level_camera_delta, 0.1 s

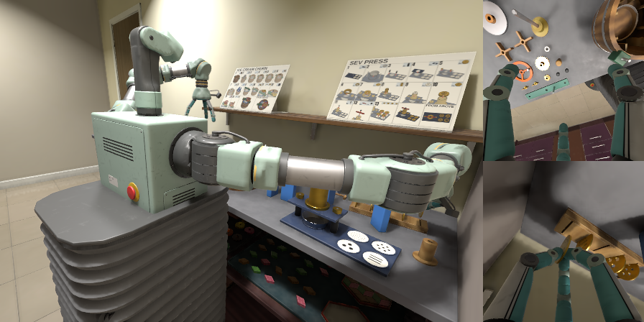R 611 322 655, 36 80 49, -82 1 57, 0, tips 0 -9 147, 6 4 146, -6 4 146. L -200 118 1158, 0 100 0, 80 0 -60, 142, tips 0 82 147, 71 -41 147, -71 -41 147. Base. Camera 1213, 1 28 96, 100 -4 0

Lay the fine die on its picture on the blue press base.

R474450485493488492500t500515492i487489490m512489490 L500500500 B500500500
